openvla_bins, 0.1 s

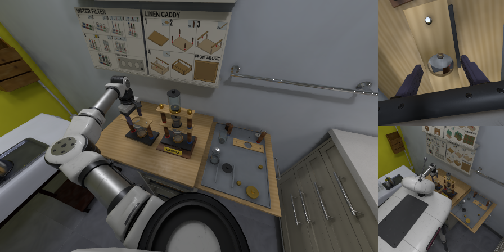R -313 -43 742, 0 68 73, -38 68 -63, 73. Base. Head 4 47. Camera 673, 0 -68 -73

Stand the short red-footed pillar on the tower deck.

131 123 122 128 128 128 169 128 128 128 128 128
